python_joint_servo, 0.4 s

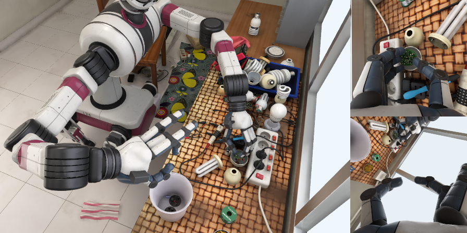R joints 155 86 99 75 130 86 118, 638 -523 333, 60 62 -50, 11 55 83, 23, tips 0 -21 129, 23 103 129, 0 19 131, -23 99 132. L joints 128 -12 89 52 87 50 -129, 775 -259 62, 32 -55 -77, -89 11 -45, 25, tips 0 18 144, 23 -16 145, 0 -24 147, -23 -17 145. Torso joints 16. Camera 750 -806 844, -24 60 -76, 93 37 0
right.servo_j([2.705, 1.496, 1.722, 1.315, 2.267, 1.493, 2.066])
right.gripper.move(0.023)
right.move_thumb(0.000, -0.021, 0.129)
right.move_index(0.023, 0.103, 0.129)
right.move_middle(0.000, 0.019, 0.131)
right.move_ring(-0.023, 0.099, 0.132)
left.servo_j([2.232, -0.207, 1.562, 0.910, 1.524, 0.876, -2.252])
left.gripper.move(0.025)
left.move_thumb(0.000, 0.018, 0.144)
left.move_index(0.023, -0.016, 0.145)
left.move_middle(0.000, -0.024, 0.147)
left.move_ring(-0.023, -0.017, 0.145)
torso.move(0.016)

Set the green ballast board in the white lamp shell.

right.move_index(0.023, 0.103, 0.128)
right.move_ring(-0.023, 0.103, 0.129)
left.gripper.move(0.036)
left.move_thumb(0.000, 0.028, 0.145)
left.move_index(0.023, -0.026, 0.146)
left.move_middle(0.000, -0.025, 0.146)
left.move_ring(-0.023, -0.026, 0.147)
